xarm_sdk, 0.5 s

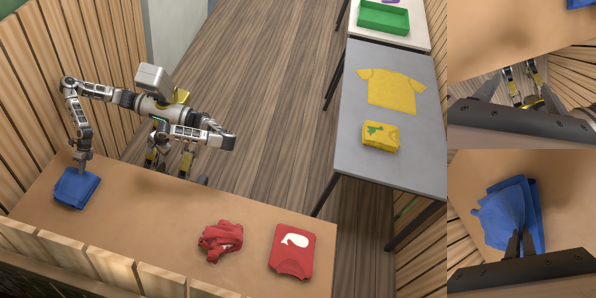R 486 -259 839, 55 3 -84, -84 -4 -55, 7. L 323 97 981, -7 -25 -97, -41 -87 26, 85. Base. Camera 1232 653 2322, -61 -15 -78, -33 94 7
right.set_servo_cartesian([485.8, -259.1, 838.7, -146.9, 0.4, -87.3])
right.set_gripper_position(56)
left.set_servo_cartesian([323.1, 96.7, 980.9, 165.2, -2.4, -24.6])
left.set_gripper_position(654)
base.move(0.0, 0.0, 0.0)

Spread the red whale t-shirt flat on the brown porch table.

right.set_servo_cartesian([483.7, -257.7, 845.7, -148.7, 0.1, -87.3])
right.set_gripper_position(389)
left.set_servo_cartesian([322.8, 96.6, 981.0, 165.2, -2.4, -24.6])
base.move(0.1, 0.0, 0.0)
